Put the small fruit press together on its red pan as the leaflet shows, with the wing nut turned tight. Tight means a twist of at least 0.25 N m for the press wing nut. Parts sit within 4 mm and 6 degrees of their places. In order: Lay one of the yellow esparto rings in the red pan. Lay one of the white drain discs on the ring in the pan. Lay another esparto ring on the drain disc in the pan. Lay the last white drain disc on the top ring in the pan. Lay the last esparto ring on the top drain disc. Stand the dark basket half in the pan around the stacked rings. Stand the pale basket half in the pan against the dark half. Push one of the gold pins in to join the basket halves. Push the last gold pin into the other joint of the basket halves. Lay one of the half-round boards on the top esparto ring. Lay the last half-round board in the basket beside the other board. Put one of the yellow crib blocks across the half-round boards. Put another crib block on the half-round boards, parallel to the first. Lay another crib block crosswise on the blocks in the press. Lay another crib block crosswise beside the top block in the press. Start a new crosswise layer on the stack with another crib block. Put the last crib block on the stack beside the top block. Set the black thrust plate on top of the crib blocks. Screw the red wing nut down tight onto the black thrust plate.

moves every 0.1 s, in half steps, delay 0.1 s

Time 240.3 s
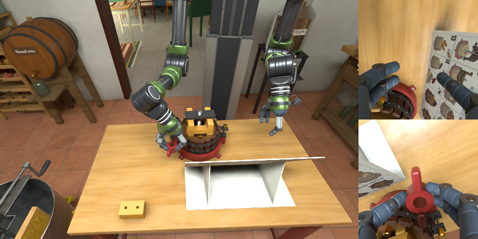C543 R491633364500600499404500529030t500476644i512519645m488527647e497595452 L587628377500600500504500400056t500537645i512464646m488464646e620595471

R564390577502496500500
R569406584500496498500
R578436598500496498500
R586462606500496498500
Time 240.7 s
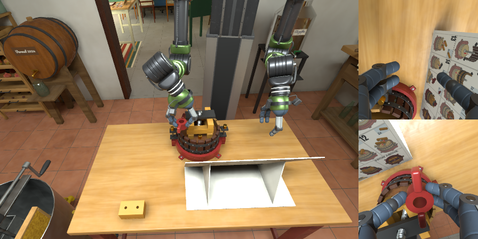C543 R502614378500600499404500527030t500476644i512519645m488527647e500597461 L587628377500600500504500400056t500537645i512464646m488464646e620595471

R585492604502496499500
R575512592502496499500m500473490
R554522566
R535522543 L500500500
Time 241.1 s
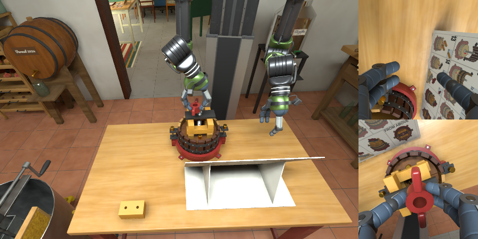C543 R516613395500600499403500524030t500476644i512519645m488526647e503598477 L587628378500600500504500400056t500537645i512464646m488464646e620595471

R517514523
hold
hold
hold
